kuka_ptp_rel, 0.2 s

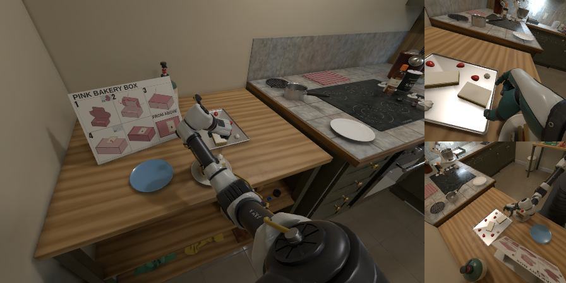R joints 38 25 72 -26 -99 108, 515 -565 946, 33 -26 -91, -50 -86 6, 46, tips 15 5 124, 15 89 125, 6 43 74, -10 40 66, -21 39 60. Torso joints 335. Base. Head -45 37. Camera 75 -66 1446, 54 -55 -64, -70 -71 3

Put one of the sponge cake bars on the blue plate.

PTP_REL {A1 1.80, A2 -0.22, A3 -5.43, A4 -0.24, A5 3.98, A6 0.75}
